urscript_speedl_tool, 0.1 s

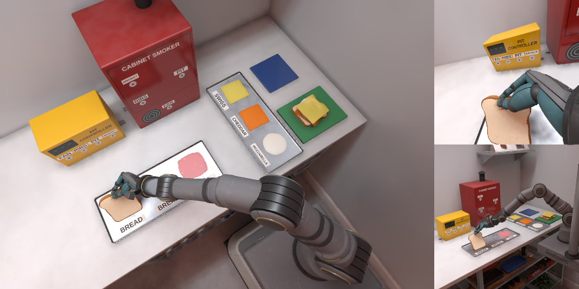R -321 768 152, -73 51 -46, -42 20 89, 0, tips 12 30 105, 14 43 106, 5 37 57. Base. Camera 871, -1 93 38, 100 1 0

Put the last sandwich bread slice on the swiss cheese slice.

speedl(in_tool([0.061, -0.040, -0.036, 0.00, 0.07, -0.03]), a=5)
rq_move(255)
set_thumb([0.000, 0.000, 0.000])
set_index([0.000, 0.000, 0.000])
set_middle([0.000, 0.000, 0.000])
set_base([0.000, 0.000, 0.00])
